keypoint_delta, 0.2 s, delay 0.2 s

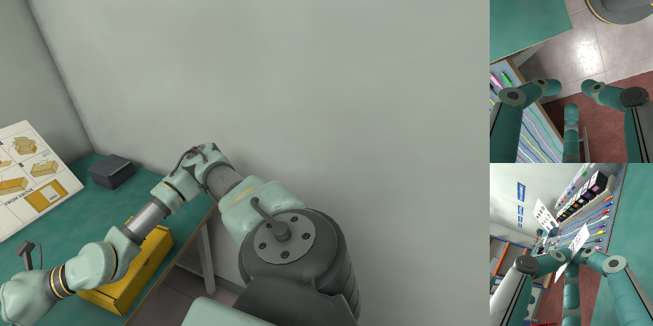R -482 463 149, -89 16 -42, 14 99 6, 0, tips 0 -8 147, 6 4 146, -5 3 147. L -454 472 -92, 1 100 0, 97 0 -25, 28, tips 0 22 146, 19 -11 147, -19 -11 147. Base. Head -70 37. Camera 1442, 0 60 80, 100 0 0

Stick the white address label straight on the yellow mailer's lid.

R500500500t500513493i487493492m514491490 L500500500505500499496500501t500500500i500500500m500500499 B515518355 E500500
